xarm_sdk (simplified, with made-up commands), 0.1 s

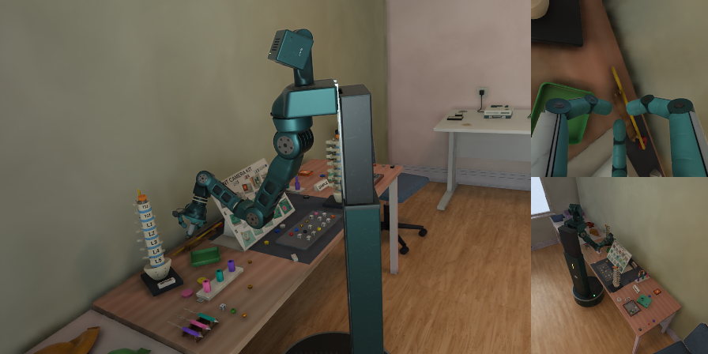R 566 -169 114, 52 -23 -82, 11 -94 33, 23, tips 0 -20 137, 17 10 136, -17 10 136. Base. Camera -18 1266 841, 15 -93 -33, -99 -12 -12
arm.set_servo_cartesian([565.7, -169.4, 114.4, 158.1, -27.3, 17.0])
arm.set_gripper_position(135)
arm.move_thumb(0.0, -20.4, 136.7)
arm.move_index(17.2, 10.0, 136.2)
arm.move_middle(-17.1, 9.9, 136.2)
base.move(0.0, 0.0, 0.0)

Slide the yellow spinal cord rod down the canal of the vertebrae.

arm.set_servo_cartesian([569.7, -172.6, 105.5, 151.9, -27.4, 28.3])
arm.set_gripper_position(141)
arm.move_thumb(0.0, -20.6, 136.9)
arm.move_index(17.7, 10.6, 136.5)
arm.move_middle(-18.0, 9.8, 136.4)
base.move(-0.2, 0.0, 0.0)
